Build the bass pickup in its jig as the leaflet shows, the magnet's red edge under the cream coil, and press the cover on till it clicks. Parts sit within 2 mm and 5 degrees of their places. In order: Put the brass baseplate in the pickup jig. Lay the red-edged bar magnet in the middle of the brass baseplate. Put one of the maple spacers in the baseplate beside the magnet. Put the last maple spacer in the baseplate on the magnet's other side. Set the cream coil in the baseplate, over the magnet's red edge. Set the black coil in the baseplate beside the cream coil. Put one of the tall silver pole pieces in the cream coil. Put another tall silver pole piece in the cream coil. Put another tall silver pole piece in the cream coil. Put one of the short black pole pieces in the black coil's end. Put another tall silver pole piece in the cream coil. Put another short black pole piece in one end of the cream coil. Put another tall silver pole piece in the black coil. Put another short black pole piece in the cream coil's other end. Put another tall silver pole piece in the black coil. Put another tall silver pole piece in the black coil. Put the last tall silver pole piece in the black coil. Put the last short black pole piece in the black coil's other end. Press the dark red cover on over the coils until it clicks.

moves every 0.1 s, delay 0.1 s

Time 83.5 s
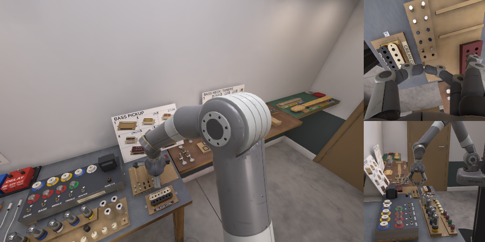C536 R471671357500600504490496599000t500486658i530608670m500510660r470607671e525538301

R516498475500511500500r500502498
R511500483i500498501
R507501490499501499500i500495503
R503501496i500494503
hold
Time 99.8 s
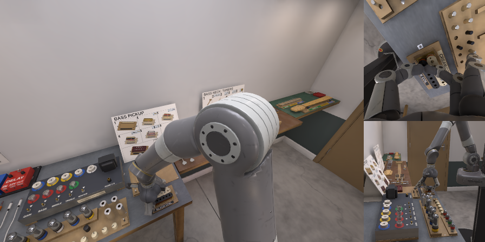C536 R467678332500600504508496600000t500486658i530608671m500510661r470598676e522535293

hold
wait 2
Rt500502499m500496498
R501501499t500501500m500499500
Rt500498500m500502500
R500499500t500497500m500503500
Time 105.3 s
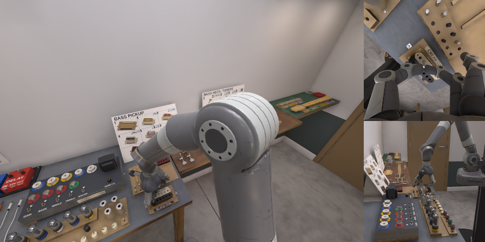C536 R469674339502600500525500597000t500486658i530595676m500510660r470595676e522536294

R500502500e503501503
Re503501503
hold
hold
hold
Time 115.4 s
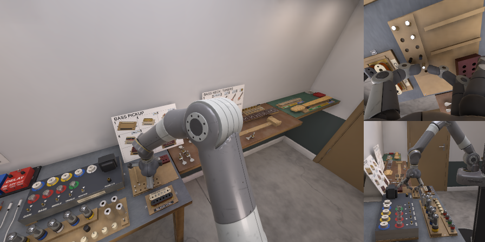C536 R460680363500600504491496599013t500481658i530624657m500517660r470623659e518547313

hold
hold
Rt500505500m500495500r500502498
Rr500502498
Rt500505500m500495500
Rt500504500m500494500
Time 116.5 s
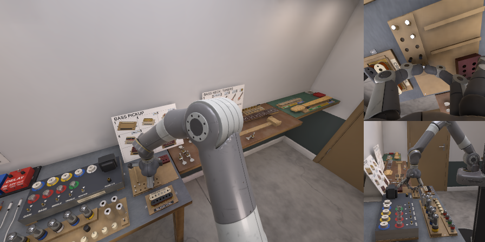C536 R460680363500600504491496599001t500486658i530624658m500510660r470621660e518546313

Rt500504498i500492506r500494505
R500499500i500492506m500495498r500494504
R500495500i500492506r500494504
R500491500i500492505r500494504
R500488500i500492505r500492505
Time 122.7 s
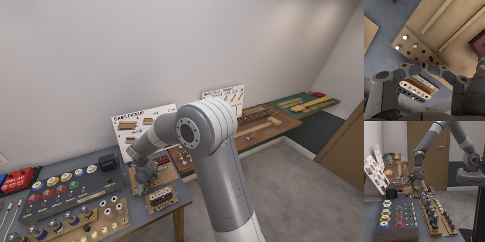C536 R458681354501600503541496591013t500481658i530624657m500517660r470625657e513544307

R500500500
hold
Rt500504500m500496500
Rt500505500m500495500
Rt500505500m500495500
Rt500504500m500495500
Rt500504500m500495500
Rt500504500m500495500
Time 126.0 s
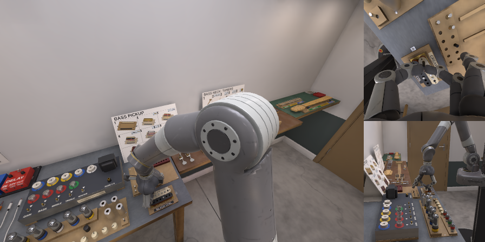C536 R465674338500600503508497600000t500486658i530595676m500510660r470595676e522536294

R500503500
R500502500501500500500
R500502500
hold
hold
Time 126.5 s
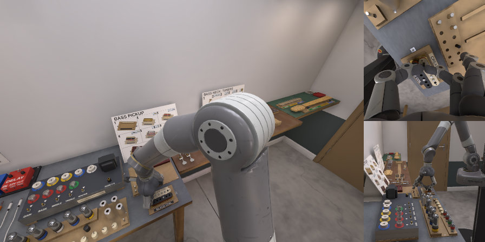C536 R465675338500600504508496600000t500486658i530595676m500510660r470595676e522536295

hold
hold
hold
R501503500
R501507500
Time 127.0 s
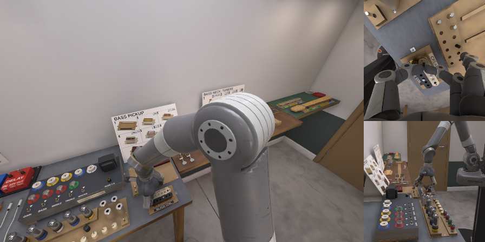C536 R465676338500600504508496600000t500486658i530595676m500510660r470595676e521536295

R500507500
R500506500
hold
hold
hold
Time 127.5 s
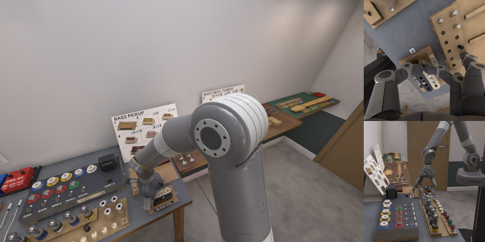C536 R465678338500600504508496600000t500486658i530595676m500510660r470595676e520537297

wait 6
R500501500t500502499m500497499
Rt500499500m500499500
Rt500498500m500502500
R499498500t500497500m500503500
R498493501t500494500i500507497m500508500r500507497
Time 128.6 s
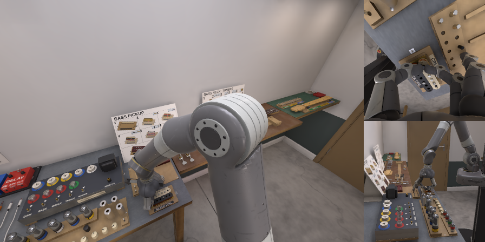C536 R465679338500600504508496600001t500485658i530595676m500509661r470595676e520537297

R494490504t500496500i500517491m500506500r500517491
R481493511500503500500i500520488r500517490
R467498519499506500500i500519487r500515490
R459502524499509500500i500514490r500512491
R457504525500510500500i500509493r500511491
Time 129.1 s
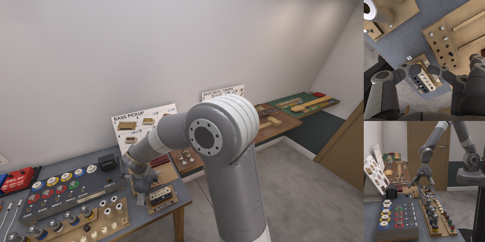C536 R454675344500600503515497599013t500481658i530617663m500517661r470614665e514542303

R463505521501508500500i500504496r500508493
R471507516501505500500i500502498
R484509509i500503497
R494509503i500503497r500501499
R499506501t500501500i500504496
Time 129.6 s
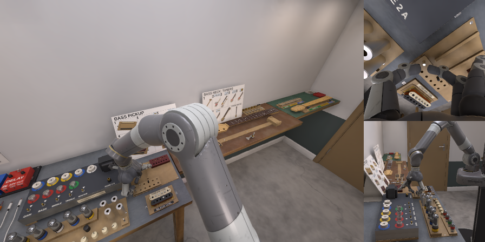C536 R439679352502600503525497597013t500480658i530622660m500517661r470624657e504550310

hold
R501500500i500503497
hold
hold
Ri500503497
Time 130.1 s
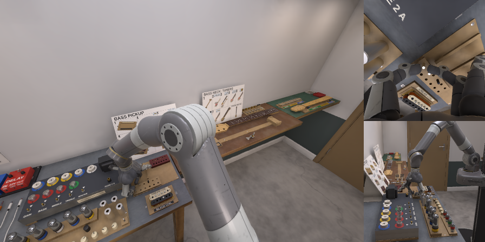C536 R438680353501600504525496597012t500481658i530620661m500517661r470624657e504550311

Rt500504500i500505496m500495500
Rt500505500m500494500
Rt500505500
Rt500504500m500494500
Rt500504500m500495500
Rt500500499m500498498
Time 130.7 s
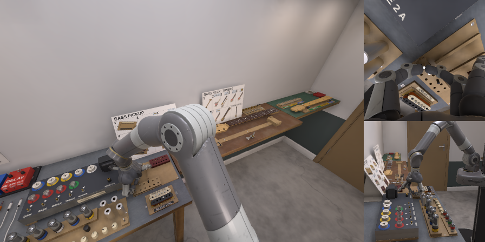C536 R438680353501600504525496597001t500486658i530623659m500511661r470624657e504550310

Rt500501498i500499500m500496496r500496504
Rt500502497i500496504m500496496r500493506
Rt500504498i500493505m500494497r500493506
Ri500493505r500492506
R500499500i500492506r500492506
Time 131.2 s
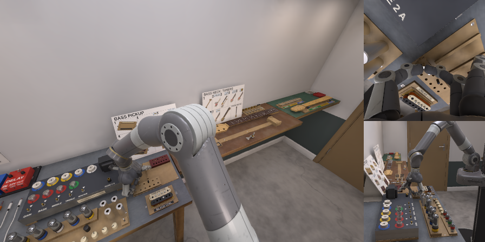C536 R438680353501600504525496597001t500486658i530616664m500510660r470618663e504550311

R500495500i500492505r500492506
R500491500i500492505r500492505
R500488500i500493504r500492505
R502486499i500492504r500492505
R510482494500502500500i500493504r500492505e514488491
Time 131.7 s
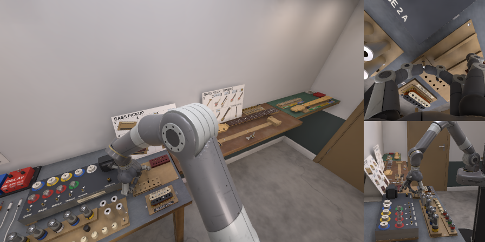C536 R438676353501600504525496597000t500486658i530605671m500510660r470606671e506548308

R521480487500504500500i500493503r500494503
R534486480500506500500i500494503r500497501
R542495474499508500500
R544499474499508500500r500497501
R542499476500507500500
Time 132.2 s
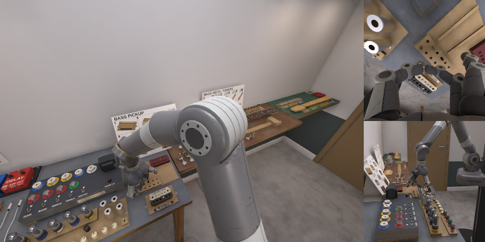C536 R455670343501600504535496594000t500486658i530595676m500510660r470599674e519537295

R535500479500505499500r500496502
R527501483499503499500
R518502490
R511502494
hold
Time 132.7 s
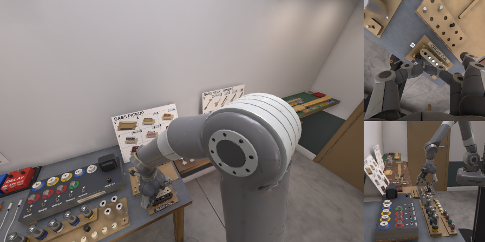C536 R470670334501600503542497591000t500486658i530595676m500510660r470595677e525533286

hold
R500500500
hold
hold
hold
R500503501
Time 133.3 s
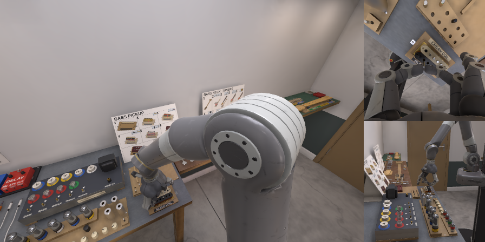C536 R471670333501600503541497591000t500486658i530595676m500510660r470595677e525533286

R500507502
R500507501
R500506500
R501504500
R501503500
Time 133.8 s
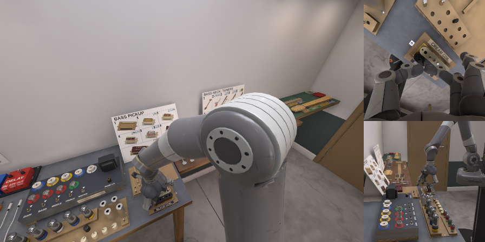C536 R471674334502600503541497591000t500486658i530595676m500510660r470594677e523534289

R500503500
R500503500
R500501500
hold
hold
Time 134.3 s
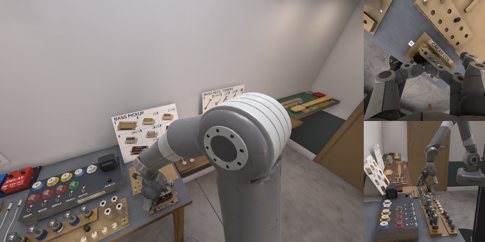C536 R471675334501600503541497591000t500486658i530595676m500510660r470594677e523534289

hold
R500503500
R500507500
R500508500
R500507500
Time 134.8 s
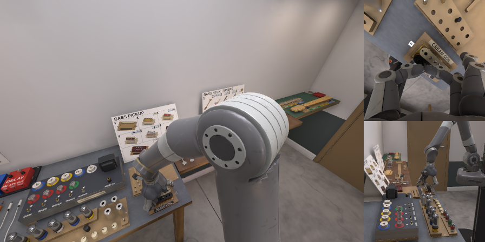C536 R471677334501600503542497591000t500486658i530595676m500510660r470594677e522535291

hold
hold
R501500500
hold
hold
hold
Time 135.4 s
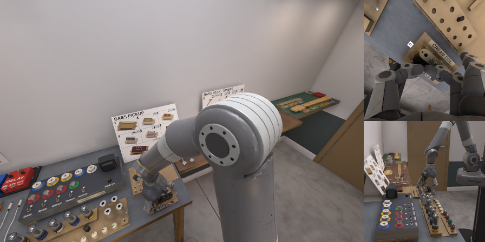C536 R471678334501600503541497591000t500486658i530595676m500510660r470594677e522535292

Rt500502499m500497499
R500501500t500499500m500499500
Rt500498500m500502500
R500498500t500497500m500503500
R498494500t500495500m500505500
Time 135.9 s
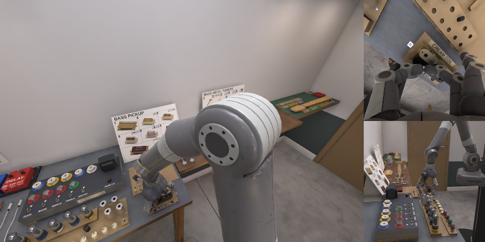C536 R471678334501600503541497591002t500485658i530595676m500510660r470594677e522535292

R495491502500499500500i500512494m500506500r500513493
R485492507500495500500i500518490r500519490
R473496512500489500500t500499500i500518489r500523486
R465501515500482500500i500515490
R461503517500477500500i500513490r500510491
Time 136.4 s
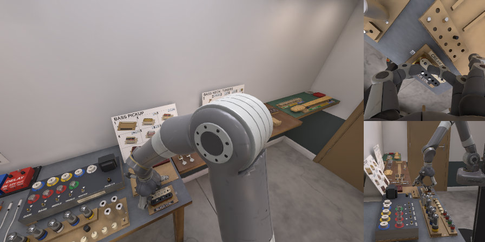C536 R460675339501600503526497597013t500481658i530615665m500517660r470617663e518537296

R462503517500476500500r500505495
R465504516500479500500i500505496r500505496
R470505513501485501500i500504496
R477507510501491501500i500503497r500508493
R487508505500496501500r500505496
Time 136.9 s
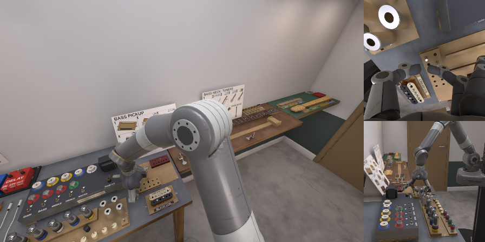C536 R442678346500600504491496600013t500481658i530624657m500517660r470622659e509546308

R496509502
R500505500
hold
hold
hold
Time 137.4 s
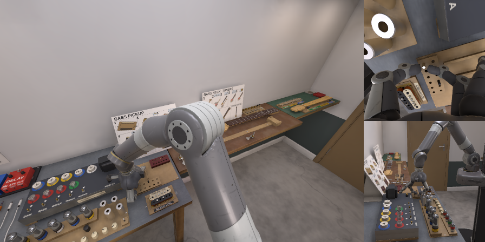C536 R441680347499600503491497600013t500481658i530625657m500517660r470625657e508547309

Rt500505500m500495500
hold
Rt500505500m500495500
Rt500504500m500495500
Rt500504500m500495500
Rt500504500m500495500
